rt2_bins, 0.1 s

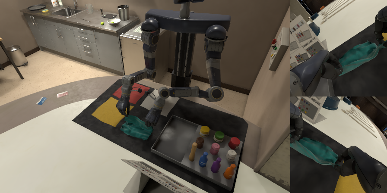R 486 -234 72, 3 12 -99, 99 -13 2, 0, tips 17 39 124, 19 53 124, 7 45 63, -11 43 56, -22 42 51. L 512 -60 72, 0 -12 -99, -99 16 -2, 0, tips 17 -41 123, 18 -54 124, 6 -45 63, -10 -43 56, -22 -42 51. Base. Camera 1193 233 989, -67 -31 -67, -38 92 -4

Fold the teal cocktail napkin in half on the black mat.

0 124 129 123 128 128 128 255 128 128 128 128 128 128 128 128 128 128 128 128 128 128 128 124 128 123 128 128 128 255 128 128 128 128 128 128 128 128 128 128 128 128 128 128 128 128 128 128
